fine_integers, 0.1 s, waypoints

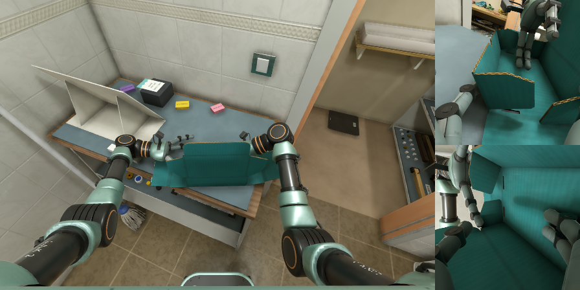R 501 -1 71, -7 84 -53, 6 -53 -85, 90, tips 0 -54 146, 12 53 147, -12 53 147. L 550 99 58, -1 -99 -17, -98 -3 20, 126, tips 0 95 133, 12 -90 136, -12 -36 151. Base. Head 0 52. Camera 121 1 657, 62 0 -79, 0 -100 0
50056,-93,7128,-21287,-1075,444,8989,0,-5396,14556,1151,5314,14665,-1151,5291,14660,54984,9935,5789,14306,-11736,9781,12610,0,9498,13282,1152,-9044,13639,-1151,-3626,15108,0,0,0,-17,9079

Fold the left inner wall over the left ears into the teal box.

50081,-253,5553,-21304,-975,566,11690,0,-5414,14551,1151,7815,14067,-1151,8100,13949,54987,10017,5043,14174,-12039,10061,12156,0,8773,13736,1152,-9078,13618,-1152,-1077,14599,33,-31,3,37,9057
